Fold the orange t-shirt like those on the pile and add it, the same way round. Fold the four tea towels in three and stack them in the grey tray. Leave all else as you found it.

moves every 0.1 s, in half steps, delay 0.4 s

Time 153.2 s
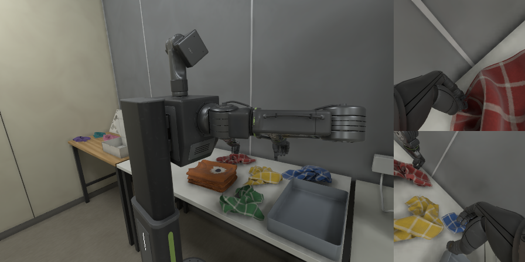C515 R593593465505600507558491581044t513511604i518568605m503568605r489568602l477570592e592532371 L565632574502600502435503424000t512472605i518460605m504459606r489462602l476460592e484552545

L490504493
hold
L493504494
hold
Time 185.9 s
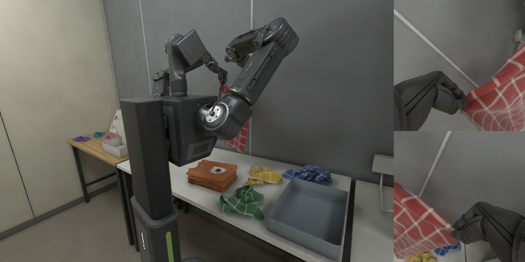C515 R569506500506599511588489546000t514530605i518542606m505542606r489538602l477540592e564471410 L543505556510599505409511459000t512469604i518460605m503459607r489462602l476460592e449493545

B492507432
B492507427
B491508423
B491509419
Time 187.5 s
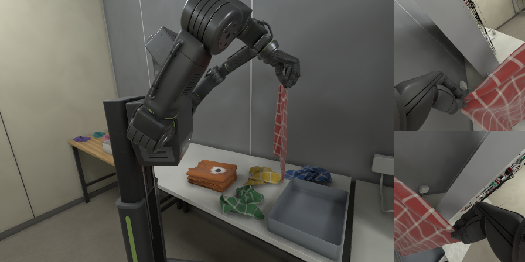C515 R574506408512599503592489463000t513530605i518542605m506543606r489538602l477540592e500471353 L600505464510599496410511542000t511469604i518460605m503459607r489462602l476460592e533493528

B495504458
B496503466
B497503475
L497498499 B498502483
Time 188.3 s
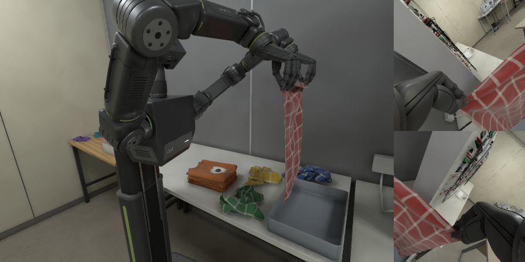C515 R560506382513599499579489440000t513530605i518542605m506543606r489538602l477540592e475471349 L600505429508599493425510565000t511468604i518460605m503459607r489462602l476460592e551493510

hold
hold
hold
hold
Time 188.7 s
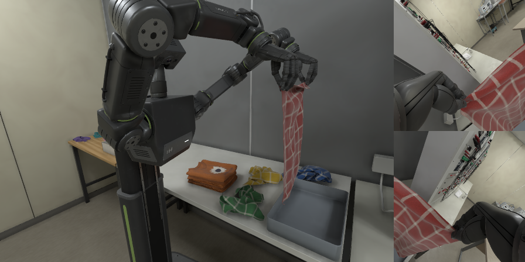C515 R559506382512599499579489439000t513530605i518542605m506543606r489538602l477540592e475471349 L600505428508599493425511565000t511468604i518460605m503459607r489462602l476460592e551493510

hold
hold
hold
hold
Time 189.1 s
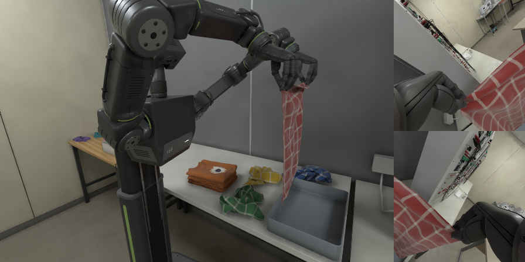C515 R559506382513599499579489439000t513530605i518542605m506543606r489538602l477540592e475471349 L599505428508599493425511565000t511468604i518460605m503459607r489462602l476460592e551493510

hold
hold
hold
R500502504 L500504504
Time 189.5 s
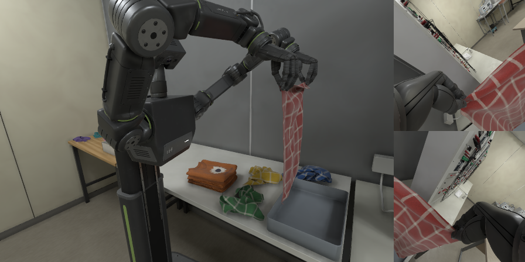C515 R559506382512599499579489439000t513530605i518542605m506543606r489538602l477540592e475471349 L599505428508599493425511565000t511468604i518460605m503459607r489462602l476460592e551493510

R504504509e507494515 L504510509
R509508516501500502500e508492523 L509518516501500502500
R514510522e511490530 L512524521
R517512528e512488536 L516528526
R519514529e512486543 L517532529503498501500
R522514530502498499500e512484547 L520534530
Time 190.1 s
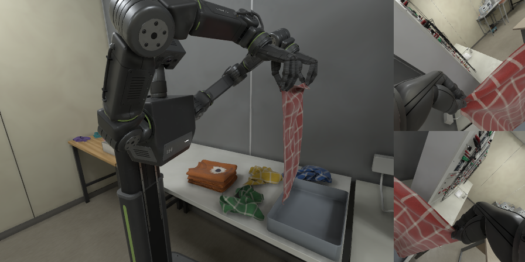C515 R560506382512599499579490439000t513530605i518542605m506543606r489538602l477540592e475471349 L600506429508599493425511565000t511468604i518460605m503459607r489462602l476460592e551494511

R522516530e513486549 L520536530
R522516530503498501500e520494544 L521538532
R523516531 L521538532
R523516531 L521536532501500502500
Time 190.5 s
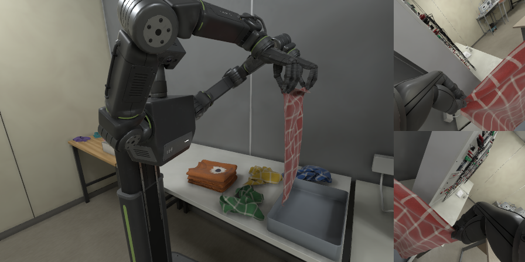C515 R563508387511599499579490439000t513530605i518542605m506543606r489538602l477540592e477468357 L603511433507600494425509565000t511468604i518460605m503459607r489462602l476460592e551497514

R520516530 L520534530
R518514527 L517532528
R515512524503500501500 L515528524503498501500
R513510518 L512522521
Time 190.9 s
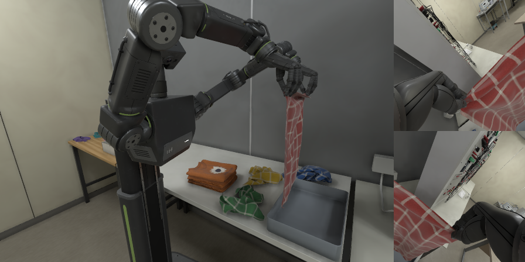C515 R567511392511599500579492440000t513530605i518542605m506543606r489538602l477540592e480468363 L607517438507600494424509565000t511468604i518460605m503459607r489462602l476460592e551502518

R508508514 L509518516
R504506509 L504510509
hold
hold
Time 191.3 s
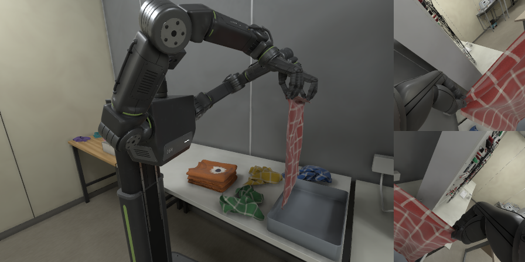C515 R571514397510599501579492440000t513530605i518542605m506543606r489538602l477540592e484469367 L610523443506600495424507565000t511468604i518460605m503459607r489462602l476460592e551505520

hold
hold
R497498499
hold
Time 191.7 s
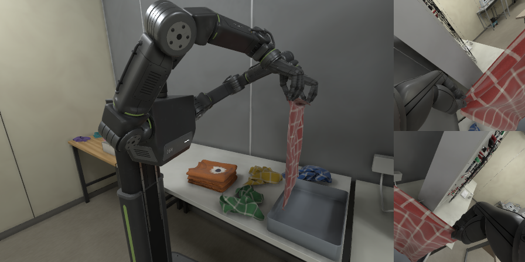C515 R572515398510599501579493440000t513530605i518542605m506543606r489538602l477540592e486470368 L612525445505600496424507564000t511468604i518460605m503459607r489462602l476460592e551506520

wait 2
R494506501 L495512502
R490514502 L491526504
R490528502 L491538504
R491538504 L491544504
R493546503e507504501 L493548503
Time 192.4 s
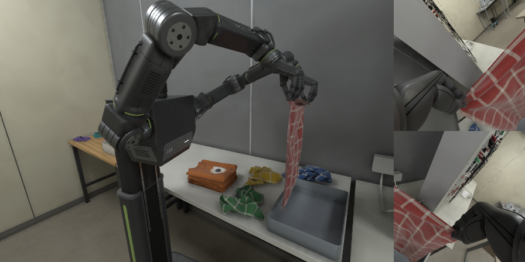C515 R572515398510599502579493440000t513530605i518542605m506543606r489538602l477540592e486470368 L612525445506600496424507564000t511468604i518460605m503459607r489462602l476460592e551506520

R494548501e508506503 L495550502
R495548498e510506502 L496548500
R497548497 L497546499
R500544496 L500542496
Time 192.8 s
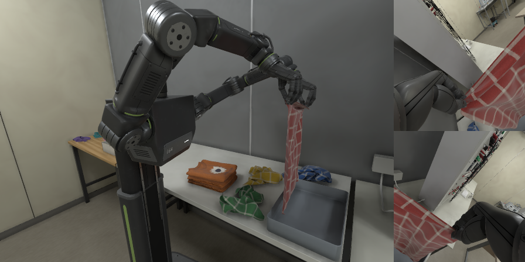C515 R571518399510599501579493440000t513530605i518542605m506543606r489538602l477540592e486470367 L611530446506600496424507564000t511468604i518460605m503459607r489462602l476460592e550508522

R504540494 L503540492
R509536490 L509538490e508504492
R513536485 L515536485e510498487
R517538479e527526486 L520536480
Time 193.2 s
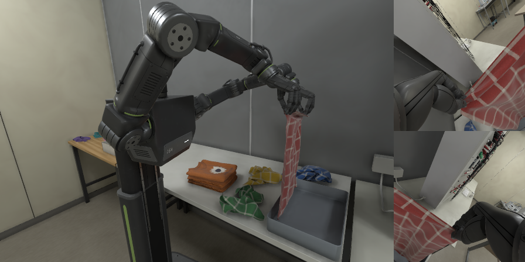C515 R571526399510599501579493440000t513530605i518542605m506543606r489538602l477540592e487471367 L610538446506600496424507564000t511468604i518460605m503459607r489462602l476460592e550512524

R522538475e531536477 L523538477
R527540473 L525538473
R529540472 L529540472
R533542470e532542479 L531542471
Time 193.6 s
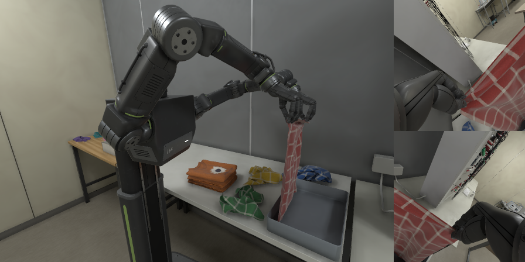C515 R573534397510599501579493440000t513530605i518542605m506543606r489538602l477540592e490474366 L613545444505600496424507564000t511468604i518460605m503459607r489462602l476460592e551512523

R532546468e534550474 L532546468
R535548465e534554474 L534548467
R537550464e534558474 L537550464
R537550464e535562476 L537550464
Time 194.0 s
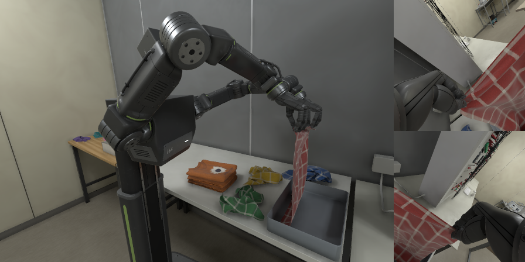C515 R577539394510600502579493440000t513530605i518542605m506543606r489538602l477540592e494478364 L617551441505600496424507564000t511468604i518460605m503459607r489462602l476460592e554512519

R535550465 L537550466
R533550466 L536550467
R532548468e527554488 L532548468
R527548473e527558486 L527546473
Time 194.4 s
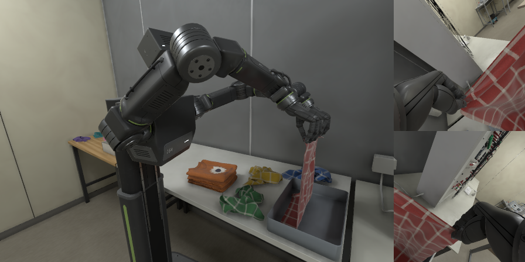C515 R583547389510600502579493440000t513530605i518542605m506543606r489538602l477540592e499486360 L623559436505600496424507564000t511468604i518460605m503459607r489462602l476460592e558513513

R523544477 L523542477
R518540481 L518540481
R511534486 L511534486
R505522491 L506522493
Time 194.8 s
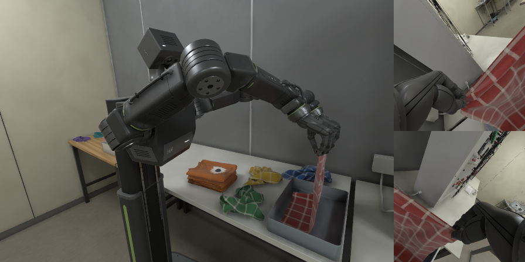C515 R590556383510600502579493440000t513530605i518542605m506543606r489538602l477540592e505496356 L630568430505600496424507564000t511468604i518460605m503459607r489462602l476460592e563516504

R500512496
hold
hold
hold
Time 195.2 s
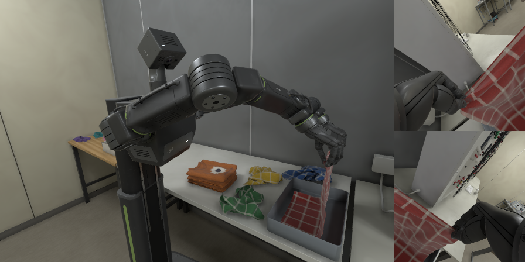C515 R594563380510600502579493440000t513530605i518542605m506543606r489538602l477540592e507502355 L633575427505600496424507564000t511468604i518460605m503459607r489462602l476460592e565519500

hold
hold
hold
hold
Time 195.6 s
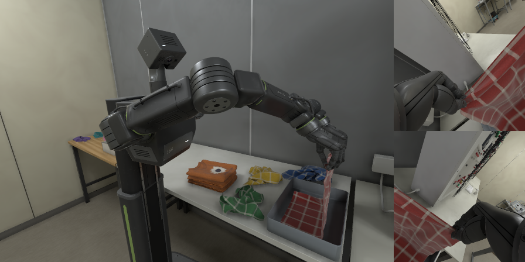C515 R594564380510599501579493440000t512530605i518542605m506543606r489538602l477540592e507502355 L634576427506600496424507564000t511468604i518460605m503459607r489462602l476460592e565519500

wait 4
R496506500 L496506500
R494514501 L494514501
R491524504 L491524504
R488530508e506524495 L487528506
R482534513e506530489 L482532513e498506510
R475536518e506528489 L475536518
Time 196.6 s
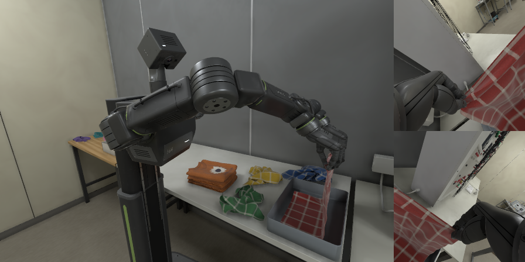C515 R594564380510599502579493440000t512530605i518542605m506543606r489538602l477540592e507502355 L634576427506600496424507564000t511468604i518460605m503459607r489462602l476460592e565519500

R467538524 L467538524
R462542528 L463542530
R459544531 L459544531
R457548532 L458546534
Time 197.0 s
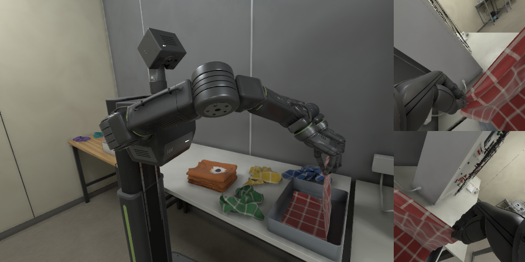C515 R593569381510599502579493440000t512530605i518542605m506543606r489538602l477540592e508505354 L632580428506600496424507564000t511468604i518460605m503459607r489462602l476460592e565521501

R457550532 L457548532
R459548531 L459548531
R459548531e509516511 L459548531
R459548531e510516513 L459548531
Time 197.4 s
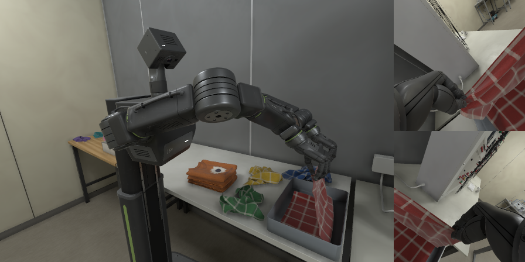C515 R587576386510599501579493440000t512530605i518542605m506543606r489538602l477540592e509508353 L626588432506600496424507564000t511468604i518460605m503459607r489462602l476460592e563523507

R459548531e511516515 L459548531
R461546530e512524512 L459546531
R463544530e511534506 L463544530
R464542527 L464544527
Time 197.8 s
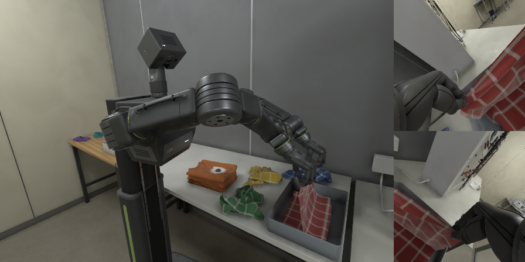C515 R582584390510599501579493440000t512530605i518542605m506543606r489538602l477540592e509510354 L621595437506600496424507564000t511468604i518460605m503459607r489462602l476460592e561525512

R467540524e509542500 L469540525
R472538521e508538503 L470538520
R475534518e507540501 L475534518
R480532513e506538499 L480530513
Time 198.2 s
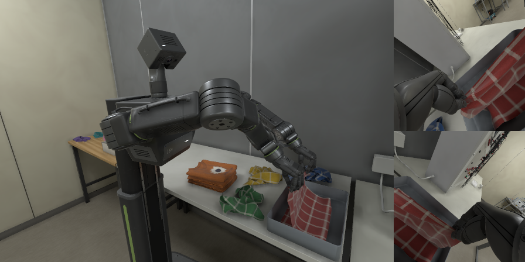C515 R575592396510599501579493440000t512530605i518542605m506543606r489538602l477540592e511515356 L614604443506600496424507564000t511468604i518460605m503459607r489462602l476460592e558530518

R486520508 L486520508
hold
hold
hold
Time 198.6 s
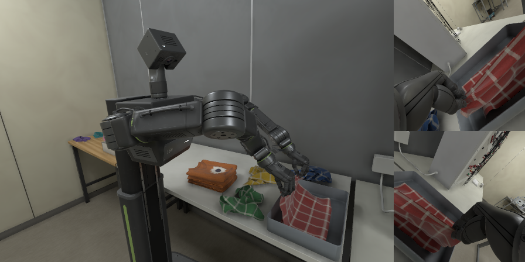C515 R571598399510599501579493440000t512530605i518542605m506543606r489538602l477540592e513521356 L610610446506600496424507564000t511468604i518460605m503459607r489462602l476460592e556533520

hold
hold
hold
hold
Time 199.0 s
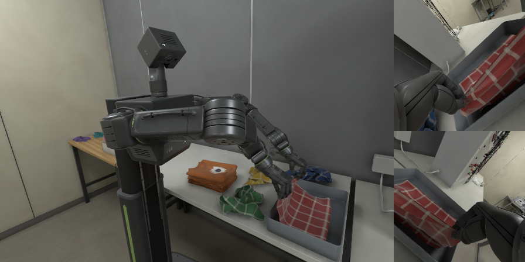C515 R570601400510599501579493440000t512530605i518542605m506543606r489538602l477540592e513522356 L609612447505600496424507564000t511468604i518460605m503459607r489462602l476460592e556533520

L499498498
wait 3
R497508499499500503500 L497508499
R499518498e502530499 L499518498502500499500
R505528496498500505500e499542494 L504528494
R511534491498500505500e500546496 L510532489504500500500
R519536483499500507500 L515534485
R523538479e500542500 L520534480e514510472
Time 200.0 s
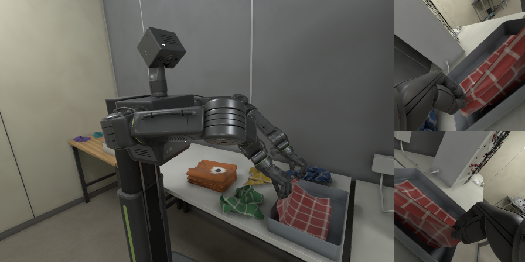C515 R570601400510600501579493440000t512530605i518542605m506543606r489538602l477540592e513522356 L610612447505600496424507564000t511468604i518460605m503459607r489462602l476460592e556533520

R528538474500500504500e500544500 L523534477504500498500e526512449
R533538472500500504500e498548501 L525534473e525512447
R537540466498500505500e497546503 L527532473504500500500
R541540464498500505500e496552506 L527530473
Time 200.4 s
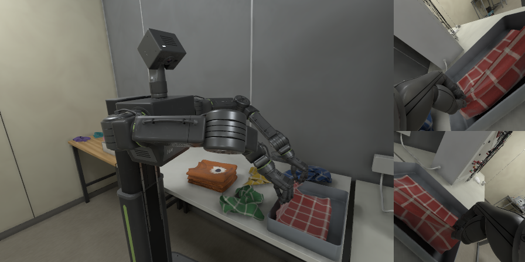C515 R572607398506600500580495440000t512530605i518542605m506543606r489538602l477540592e513530356 L612618445505600498424505564000t511468604i518460605m503459607r489462602l476460592e559536515

R546538460498500505500e494556507 L525528473504500500500
R547534459e496560511 L525524473
R549530457500500504500e496558515 L524520476504500498500
R546526460500500504500e496554521 L523516479e512516458
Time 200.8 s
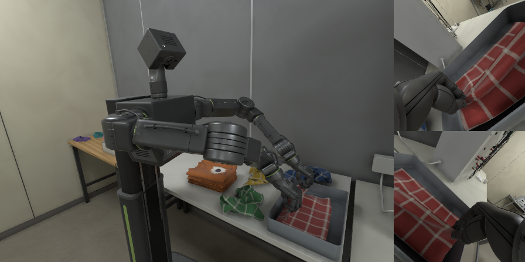C515 R578613394503600500580498440000t512530605i518542605m506543606r489538602l477540592e513538356 L616624441505600499424504565000t511468604i518460605m503459607r489462602l476460592e563538507

R541520464498500505500e498548525 L518510481504500498500e506516464
R533516470e498542525 L513506485e504516474
R520508480499500503500e500530520 Le503512481
hold
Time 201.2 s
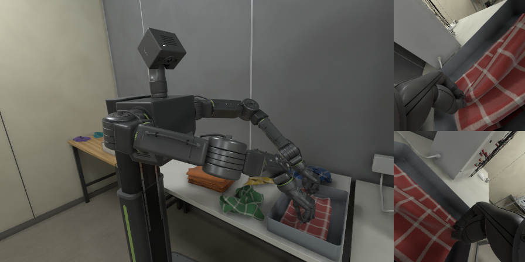C515 R585618388500600499580500440000t512530605i518542605m506543606r489538602l477540592e512545357 L620628438505600501424503565000t511468604i518460605m503459607r489462602l476460592e565539501

hold
R497498499499500498500
R497498499 L497498499
hold
